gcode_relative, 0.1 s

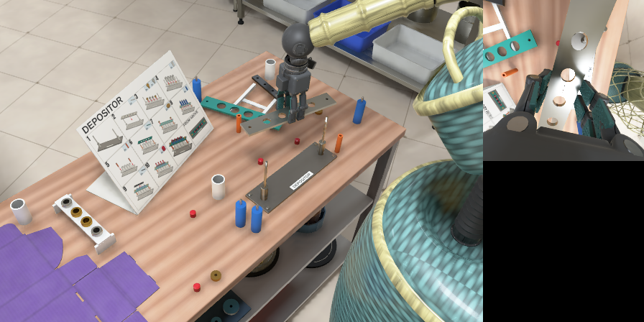R 636 -368 205, 1 0 -100, -95 31 -1, 52. Base. Camera 20 527 1106, 46 -52 -72, -73 -68 2

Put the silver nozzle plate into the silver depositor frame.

G91 G1 X-16.0 Y9.6 Z2.3 A-0.3 B0.0 C3.6 S42.5
